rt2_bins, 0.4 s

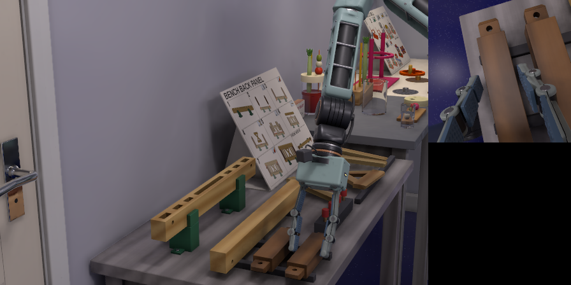R 312 238 816, -3 50 -87, 100 7 0, 53. Base. Camera -190 1494 1419, 48 -83 -28, -87 -50 -2

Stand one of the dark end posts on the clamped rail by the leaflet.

0 129 128 119 128 128 128 230 128 128 128
